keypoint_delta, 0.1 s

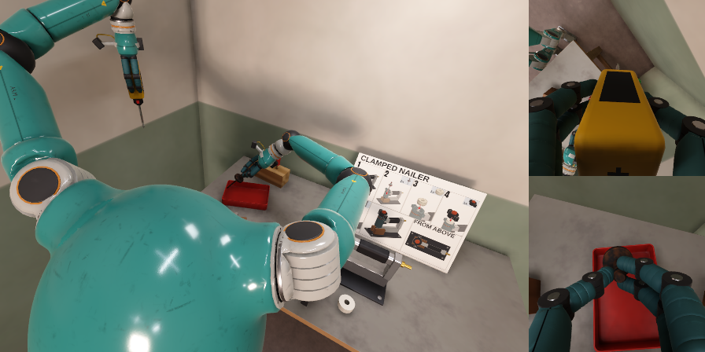R -22 608 803, -66 74 9, 14 0 99, 1, tips 0 -10 145, 12 8 146, -12 7 146. L -380 290 801, -1 100 -1, -34 0 94, 36, tips 0 28 145, 12 -25 146, -12 -25 147. Base. Camera 754, 5 61 79, 100 -8 0

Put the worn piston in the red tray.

R502503501500501506499501497t500506497i500495498m500495498 L500499500505500485495500513t500476492i500520493m500519494 B500500500
